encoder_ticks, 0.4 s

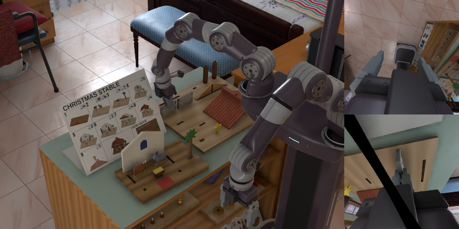R joints 77 67 13 76 -24 29 -54, 113 -625 72, -21 1 -98, -3 -100 -1, 9. L joints -5 43 -3 96 0 44 5, 510 144 293, 0 0 -100, 0 -100 0, 94. Torso joints 829. Base. Camera 1380 829 1523, -52 -59 -62, -75 66 0
2928,2815,2193,2917,1772,2378,1435,9,1986,2541,2009,3140,2049,2550,2110,94,829,0,0,2048

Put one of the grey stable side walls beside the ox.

2928,2797,2193,2930,1774,2382,1432,0,1986,2541,2009,3141,2049,2550,2109,94,829,0,0,2048
